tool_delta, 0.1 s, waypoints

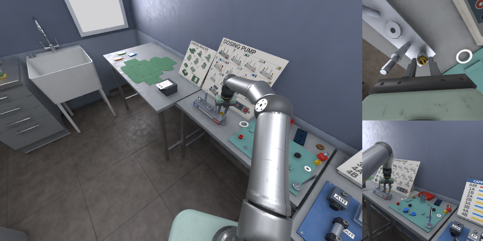R 260 651 666, 0 100 0, 100 0 -2, 31. Base. Camera 729, 0 74 67, 100 0 0

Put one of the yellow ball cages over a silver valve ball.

R500500501500500500495 B500500500
